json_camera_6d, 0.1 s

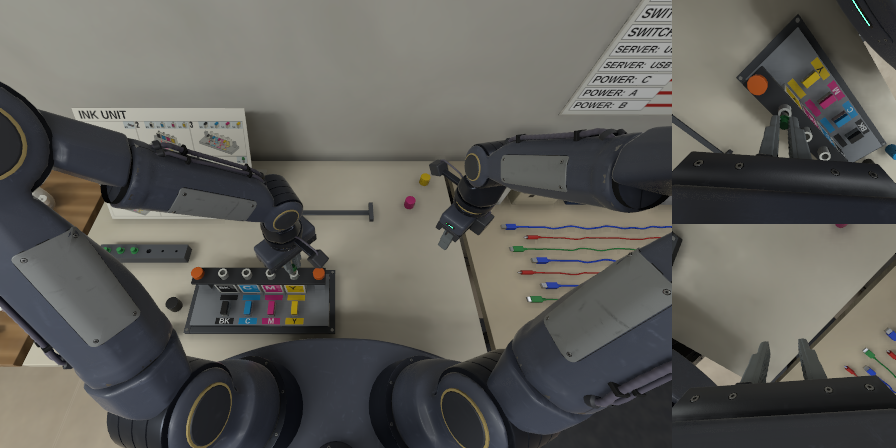R 245 28 663, 0 54 84, 73 -58 37, 35. L -96 88 666, 0 54 84, -72 58 -37, 10. Base. Head 0 57. Camera 1546, 0 -54 -84
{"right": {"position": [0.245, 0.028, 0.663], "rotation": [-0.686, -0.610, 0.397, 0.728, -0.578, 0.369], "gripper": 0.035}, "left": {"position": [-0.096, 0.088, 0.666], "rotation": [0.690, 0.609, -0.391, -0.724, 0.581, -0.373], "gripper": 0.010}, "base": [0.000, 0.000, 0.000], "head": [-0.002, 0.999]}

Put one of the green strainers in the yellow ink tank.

{"right": {"position": [0.245, 0.028, 0.663], "rotation": [-0.686, -0.610, 0.397, 0.728, -0.578, 0.369], "gripper": 0.035}, "left": {"position": [-0.096, 0.090, 0.668], "rotation": [0.690, 0.605, -0.397, -0.724, 0.577, -0.379], "gripper": 0.000}, "base": [0.000, 0.000, 0.000], "head": [-0.002, 0.999]}
